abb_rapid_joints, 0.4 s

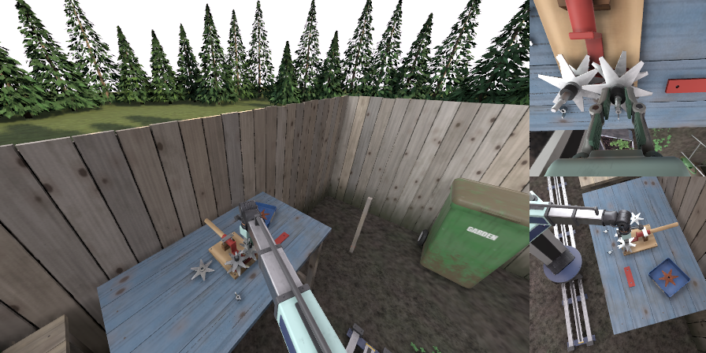R joints -36 92 126 125 0 -92 -25, 625 417 106, 0 0 -100, 87 -49 0, 23. Torso joints 663. Base. Camera 43 192 840, 85 21 -48, 24 -97 0
MoveAbsJ [-35.9,91.6,125.6,125.0,0.2,-91.7,-24.6], vmax, fine, tool0;
g_MoveTo 22.7;
Set_torso [662.8];
Set_base [0.0,0.0,0.0];

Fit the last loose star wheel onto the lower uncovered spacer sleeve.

g_MoveTo 41.8;
Set_base [-0.1,0.1,0.0];
